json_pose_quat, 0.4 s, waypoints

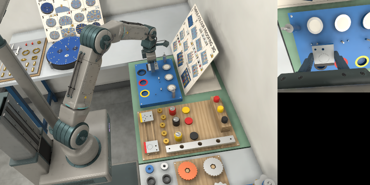R 436 440 70, 0 0 -100, 0 -100 0, 55. Base. Camera 400 -576 1037, -4 66 -75, 99 -10 -14
{"arm": {"position": [0.436, 0.440, 0.070], "rotation": [0.002, 1.000, -0.001, 0.000], "gripper": 0.055}, "base": [0.000, 0.000, 0.000]}

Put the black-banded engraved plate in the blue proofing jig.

{"arm": {"position": [0.439, 0.457, 0.064], "rotation": [-0.001, 1.000, -0.001, -0.001], "gripper": 0.045}}
